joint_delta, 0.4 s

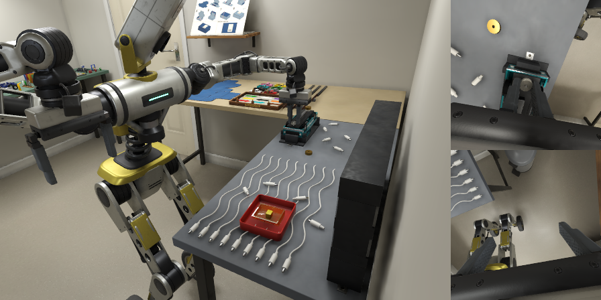R joints 3 113 25 119 -56 101 -143, 296 -338 258, 0 0 -100, 0 -100 0, 110. L joints 40 90 -35 110 -89 95 118, 347 440 92, 0 1 -100, -99 -14 0, 20. Torso joints 340. Base. Camera 825 -531 510, -59 68 -45, 78 63 -7

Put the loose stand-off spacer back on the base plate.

L493502494501497487500496 B500500500
